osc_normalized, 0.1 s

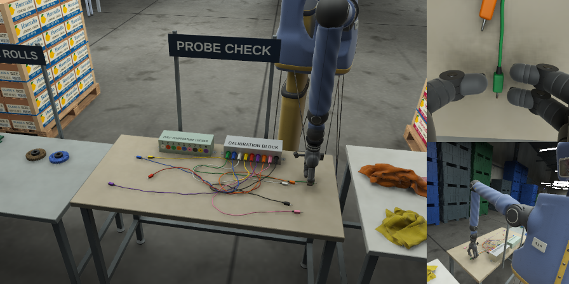R 83 -765 22, 3 0 -100, -18 98 0, 22, tips 0 -23 158, 15 22 160, -15 22 160. Base. Camera 158 -2228 1123, -30 79 -54, 93 36 0

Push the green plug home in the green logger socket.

[-0.004, -0.001, -0.038, 0.000, 0.000, 0.000, 0.83, 0.000, 0.000, 0.000, 0.000, 0.000, 0.000, 0.000, -0.008, 0.000, 0.000, 0.000, 0.000]
